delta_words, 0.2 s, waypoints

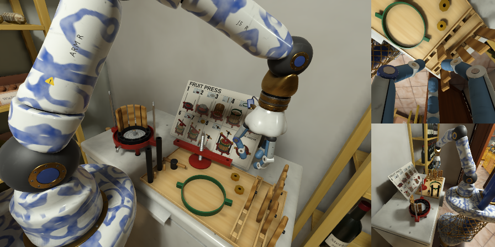R 196 296 351, -2 100 1, 91 2 -42, 31, tips 0 -24 147, 20 12 147, -20 12 146. Base. Camera 514, 3 50 87, 100 -5 0

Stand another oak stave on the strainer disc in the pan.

R right 26 down 32 near 13 cw 9 tipright 1 close 1i500500500m500500500 B500500500
